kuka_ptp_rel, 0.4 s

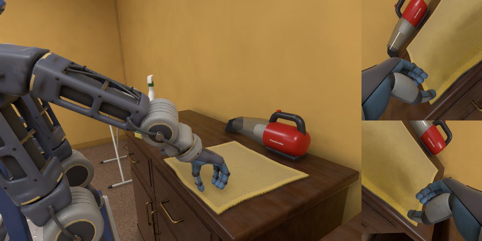R joints -5 -21 -26 139 11 23 -30, 508 -230 52, 5 0 -100, 100 -3 5, 26, tips 12 20 105, 18 58 105, 3 59 105, -10 59 102. L joints 13 -21 34 137 -5 23 25, 511 4 52, 5 0 -100, -100 3 -5, 26, tips 13 -20 104, 18 -58 105, 3 -59 105, -10 -59 102. Torso joints 331. Camera 253 -606 348, 43 86 -28, 89 -46 -5

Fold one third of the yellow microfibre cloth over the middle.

R: PTP_REL {A1 0.06, A2 -0.11, A3 0.23, A4 -0.18, A5 -0.33, A6 0.27, A7 0.48}
R: GRIP(26.2)
L: PTP_REL {A1 -0.06, A2 -0.19, A3 -0.12, A4 -0.02, A5 0.30, A6 0.19, A7 -0.31}
L: GRIP(26.4)
SET_torso({t1 -9.3})
